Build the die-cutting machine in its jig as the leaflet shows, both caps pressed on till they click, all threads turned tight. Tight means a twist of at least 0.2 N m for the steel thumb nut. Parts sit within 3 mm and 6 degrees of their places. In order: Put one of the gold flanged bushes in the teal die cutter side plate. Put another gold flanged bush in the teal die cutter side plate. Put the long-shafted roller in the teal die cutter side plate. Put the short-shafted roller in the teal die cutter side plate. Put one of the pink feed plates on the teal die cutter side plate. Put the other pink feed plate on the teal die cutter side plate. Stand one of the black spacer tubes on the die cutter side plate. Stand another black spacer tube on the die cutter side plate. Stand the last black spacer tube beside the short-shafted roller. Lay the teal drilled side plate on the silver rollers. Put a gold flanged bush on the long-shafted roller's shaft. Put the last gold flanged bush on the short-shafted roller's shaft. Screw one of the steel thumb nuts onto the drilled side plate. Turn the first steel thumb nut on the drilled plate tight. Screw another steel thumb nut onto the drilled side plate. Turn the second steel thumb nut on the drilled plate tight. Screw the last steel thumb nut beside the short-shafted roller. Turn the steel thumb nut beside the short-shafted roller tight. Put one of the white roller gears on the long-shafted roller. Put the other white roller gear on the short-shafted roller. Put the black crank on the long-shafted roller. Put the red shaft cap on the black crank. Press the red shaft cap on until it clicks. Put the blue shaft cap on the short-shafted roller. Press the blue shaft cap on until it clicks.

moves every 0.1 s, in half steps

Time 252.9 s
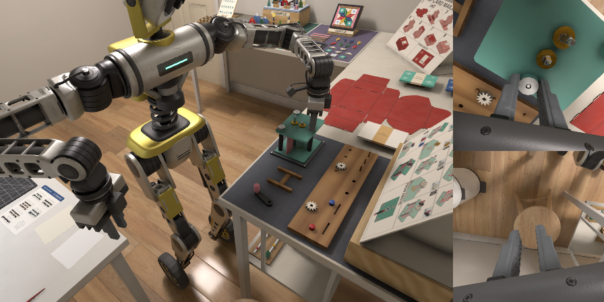C541 R429633337500600500526500596020e358578351 L562650444500600500538500592024e553597516

L500500500498612501500
L499500498500610500500
L499500498500610500500
L499500498498612501500
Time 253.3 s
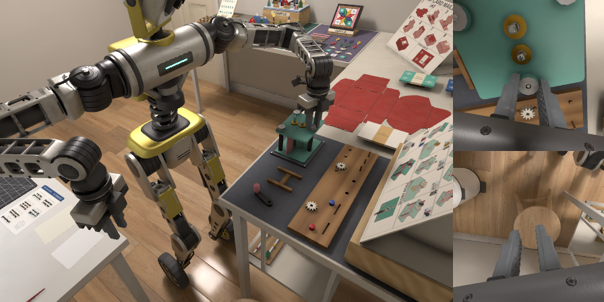C541 R429633338500600500526500596020e358578351 L562650444500600501594500534024e553596516

L499500498498612501500
L499500498500610500500
L500500500500610500500
L498500501500612500500
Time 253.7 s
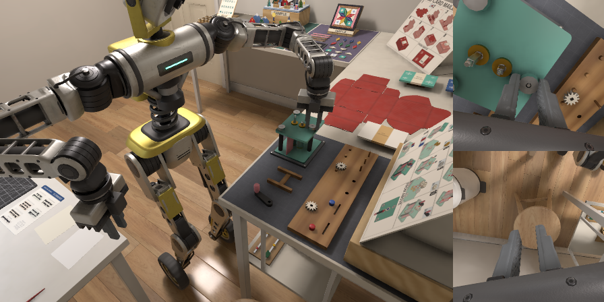C541 R429633337500600500526500596020e358578351 L562650444500600500589500454023e553596516

L500500500500612500500
L500500500501610502500
L500500500500610500500e502488501
L500500500500610500500
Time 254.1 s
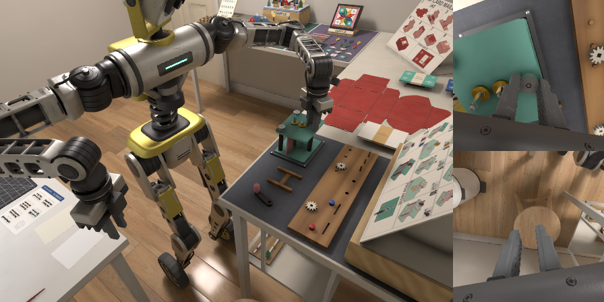C541 R429633338500600500526500596020e358578351 L562650444500600500527500404023e553594516

L500500500500610500500
L500500500500612500500
L502500499500612500500
L502500499500610500500
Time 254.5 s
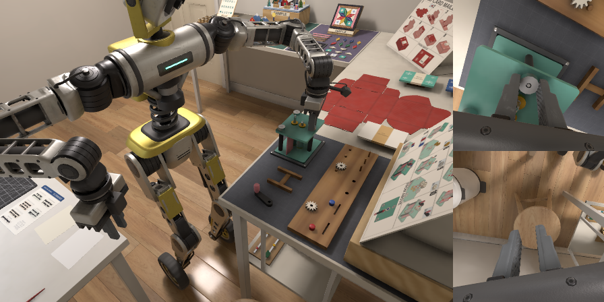C541 R429633338500600500526500596020e358578351 L562650444500600500456500410023e553593516

L501500498500610500500
L499500498500604500500
L499500498500566500500
hold
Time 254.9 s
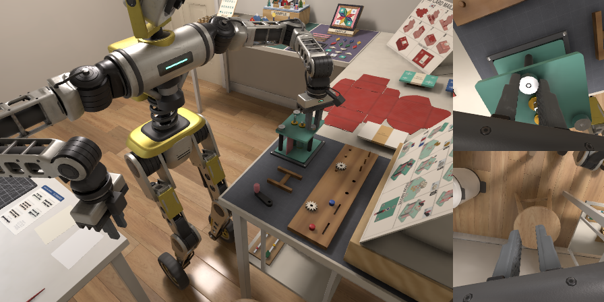C541 R429633338500600500526500596020e358578351 L562650445500600500405500468023e553593516

L499500498500504500500
hold
hold
L499500498500498500510
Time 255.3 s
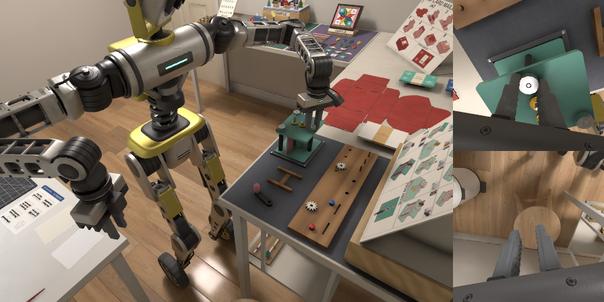C541 R429633338500600500526500596020e358578351 L562650445500600500405500470023e553593516

L499500498500488500509
L499500498500452500500
L500500500500414500500
L501500502500396500500
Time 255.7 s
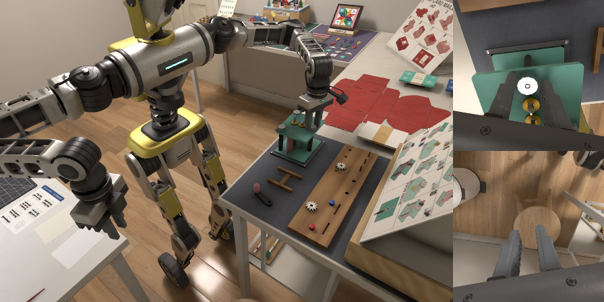C541 R429633337500600500526500596020e358578351 L562650444500600500420500440032e553594516

L500500500500390500500
L500500500500388500500
L500502500500390500500
L500500500500390500500
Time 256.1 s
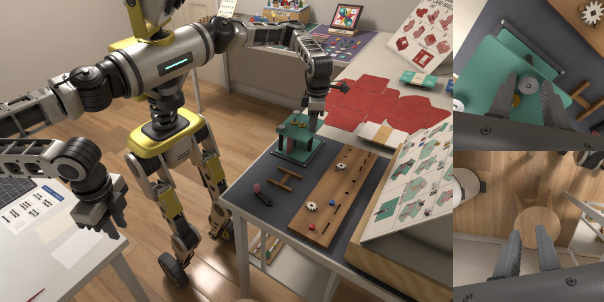C541 R429633337500600500526500596020e358578351 L562650444500600500489500401032e553594516

L500500500500388500500
L500500500500388500500
L500500500500390500500e500498500
L500500500500390500500
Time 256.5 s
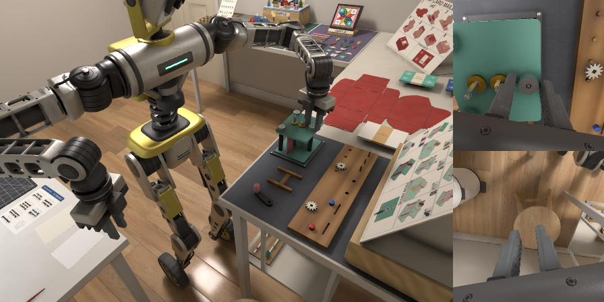C541 R429633337500600500526500596020e358578351 L562650444500600500566500425032e553595516

L500500500500390500500
L500500500500390500500
L500500500500388500500
L500500500500388500500
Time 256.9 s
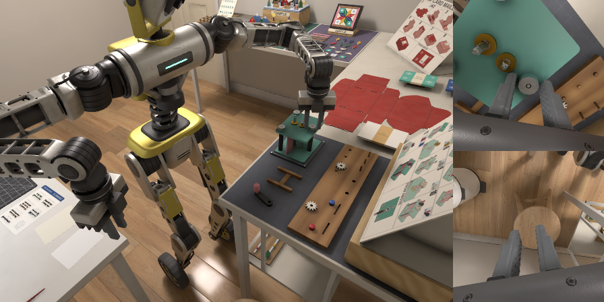C541 R429633337500600500526500596020e358578351 L562650444500600500600500498032e553596516

L500500500500390500500
L500500500500390500500
L500500500502390499500
L500500500502390499500
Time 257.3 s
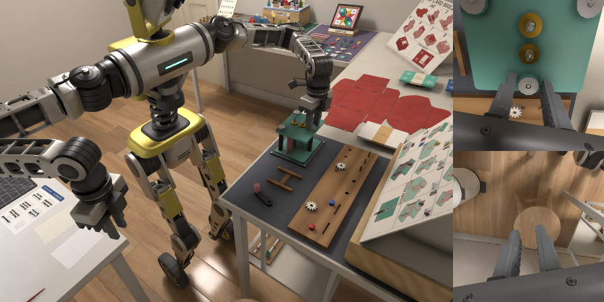C541 R429633338500600500526500596020e358578351 L562650444500600500570500572032e553597516

L500500500500388500500e500498500
L500500500500388500500
L500500500500390500500
L500500500500390500500
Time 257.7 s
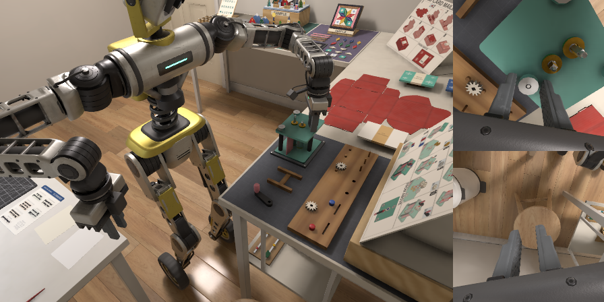C541 R429633337500600500526500596020e358578351 L562650444500600500495500600032e552597516

L500500500500388500500
L500500500500388500500
L500500500500390500500
L500500500500390500500
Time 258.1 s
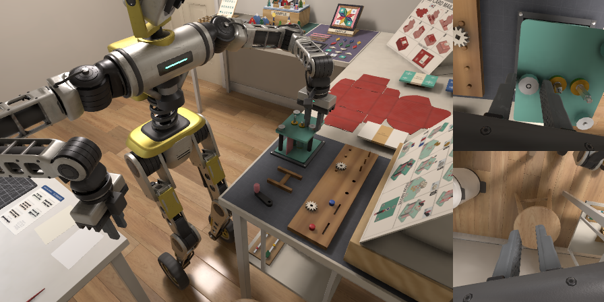C541 R429633337500600500526500596020e358578351 L562650444500600500423500564032e552598516

L498500501501396502500
L500500500500434500500
hold
hold
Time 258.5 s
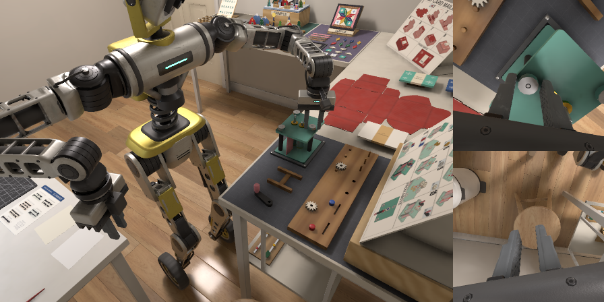C541 R429633337500600500526500596020e358578351 L562650444500600500402500519032e552599516

hold
L500500500500546500469
L500500500500592500500
L500500500500610500500
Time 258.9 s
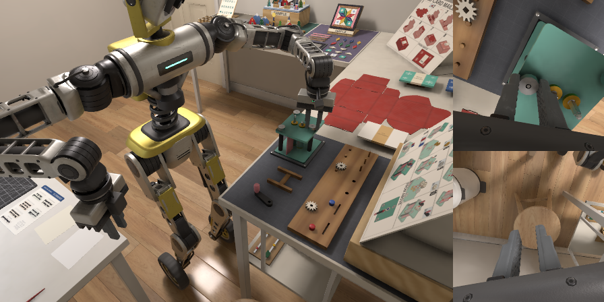C541 R429633337500600500526500596020e358578351 L562650444500600500413500550024e552599516

L500500500500610500500
L500500500500610500500
L500500500500610500500
L500500500500612500500e504490499
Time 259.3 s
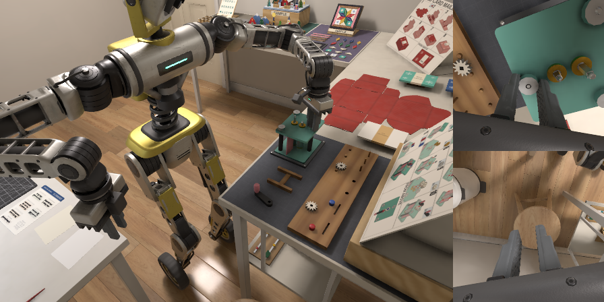C541 R429633338500600500526500596020e358578351 L562650444500600500477500597024e552598516

L500500500500612500500
L500500500500610500500
L500500500500610500500
L500500500500610500500
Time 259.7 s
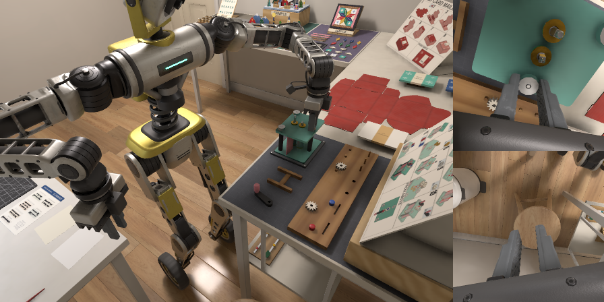C541 R429633337500600500526500596020e358578351 L562650444500600500556500583024e553596516

L500500500500612500500
L500500500500612500500
L500500500500610500500
L500500500498610501500
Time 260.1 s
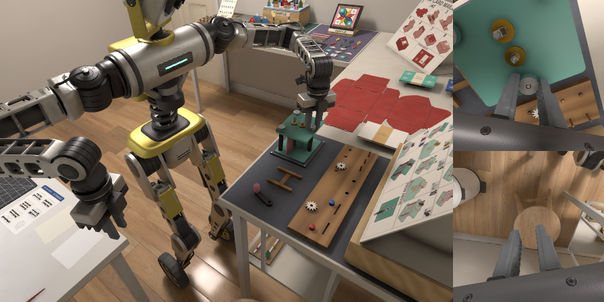C541 R429633337500600500526500596020e358578351 L562650444500600500599500515024e553596516

L500500500498612501500
L500500500500612500500
L500500500500610500500
L500500500500610500500
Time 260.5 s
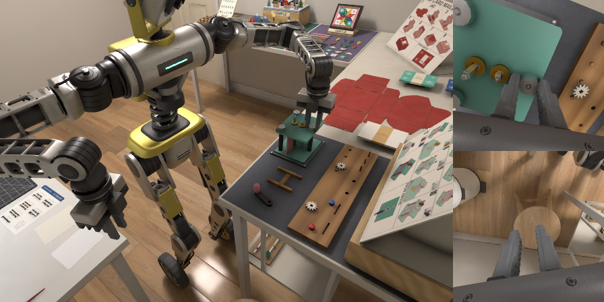C541 R429633337500600500526500596020e358578351 L562650444500600500578500437024e553595516

L500500500500612500500
L500500500500612500500
L500500500500610500500
L500500500500610500500e502490499
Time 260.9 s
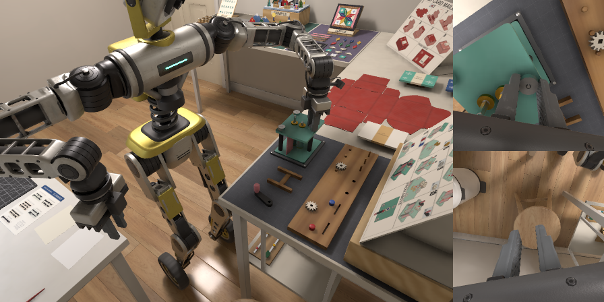C541 R429633337500600500526500596020e358578351 L562650444500600500507500400023e553595516

L500500500500610500500
L500500500500612500500
L500500500500612500500
L500500500500610500500
